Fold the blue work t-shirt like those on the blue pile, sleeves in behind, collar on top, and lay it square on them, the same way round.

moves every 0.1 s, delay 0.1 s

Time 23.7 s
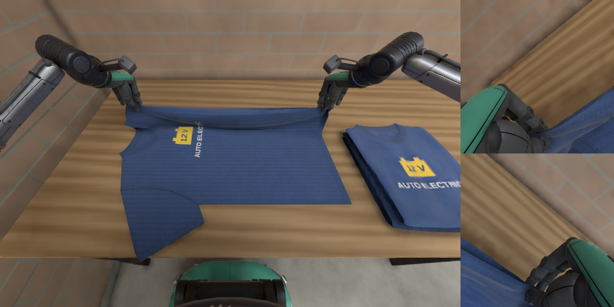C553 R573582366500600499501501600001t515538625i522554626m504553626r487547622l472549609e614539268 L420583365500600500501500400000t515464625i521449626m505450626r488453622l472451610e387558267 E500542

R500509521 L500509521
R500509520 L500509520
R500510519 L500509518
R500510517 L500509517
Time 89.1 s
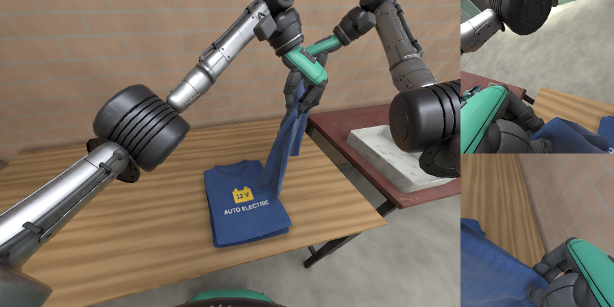C544 R558551389500600500410501543001t517543622i521561627m503557627r487549622l472551609e572529304 L537550346499600500410500543003t516467625i521449626m502450625r487451623l472452609e467533302 E500542

hold
hold
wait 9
L499499500
R498499500501501501500 L496499501501501501500
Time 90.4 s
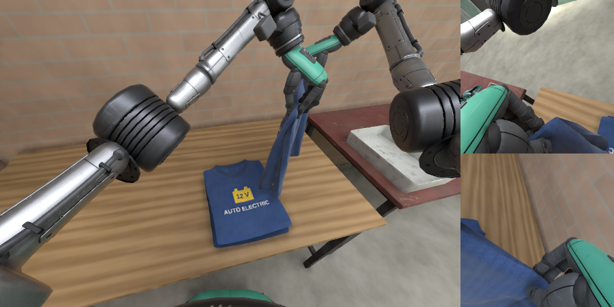C544 R558551389500600500410501543001t517543622i521561627m503557627r487549622l472551609e572529304 L537550346499600500410500543003t516467625i521449626m502450625r487451623l472452609e467533302 E500542

R497499501502503503500 L493499503502503503500
R497499502502504504500 L491499504502504504500e499490499
R497498502503504504500 L490498504503504504500e498488502
R497499501503504505500 L489498505503504505500e499487500
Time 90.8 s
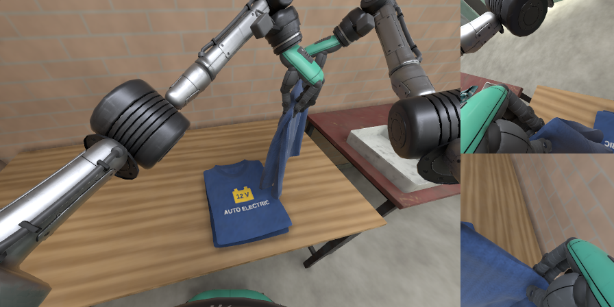C544 R556550390496600502412496547001t517543622i521561627m503557627r487549622l472551609e574534304 L534550347496600502412495547003t516467625i521449626m502450625r487451623l472452609e466529302 E500542

R496499501503505505500 L488498506503504505500e500488499
R495498502503505505500 L488498506503505505500e501488498
R495498503504505506500 L487498507504505505500e500486500
R495498503504506506500 L486498507504506506500e501485498
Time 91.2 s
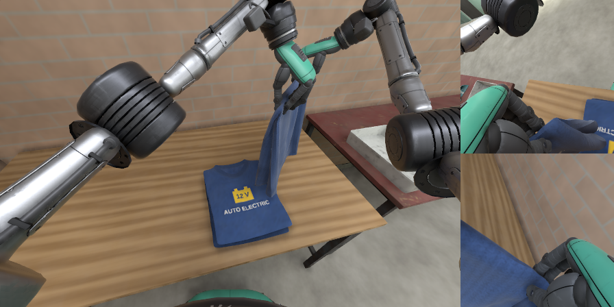C544 R554550391489599508416487552001t517543622i521561627m503557627r487549622l472551609e576540303 L529550350489599508416486552003t516467625i521449626m502450625r487451622l472452609e466524302 E500542

R495499502504506506500 L485498508504506506500e503487497
R494499503504506507500l500499500 L485498509504506506500e505487497
R494499504504506507500 L485498510505506507500
R493499503505506507500 L484498510505506507500
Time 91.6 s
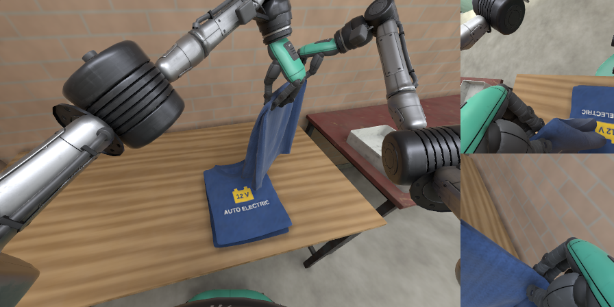C544 R552550393481597515422476558001t517543622i521562627m503557627r487549622l472550609e577548301 L522550354481597515422476558003t517467625i521449626m502450625r487452622l472452609e468519300 E500542

R493500503505507507500 L484499509505506507500
R492499504506507506500 L483498511506507506500e501490498
R491499505506507506500i498470487 L483498512506507506500e499491497
R491500505506507506500 L481499514507506506500e497494501
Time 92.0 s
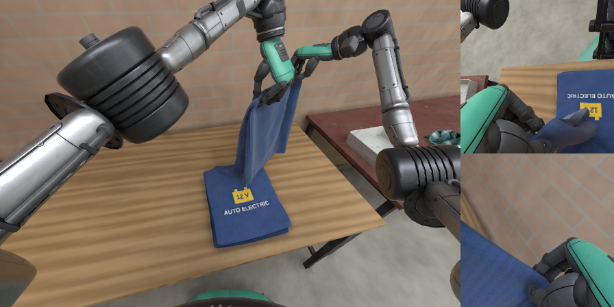C544 R548549395474593525431464563001t517544622i521562627m503557627r487549622l472550609e578556298 L515549359474593525431464563002t517467625i521449626m502450625r487452622l472452609e469515299 E500542

R491498505507507506500m502484492 L483498513507507506500e496495501
R491500504507507506500 L483499513507507506500e495496502
R491499504507507506500 L483498514507507506500e494496501
R491500505507507506500 L482499515507507506500t504455477
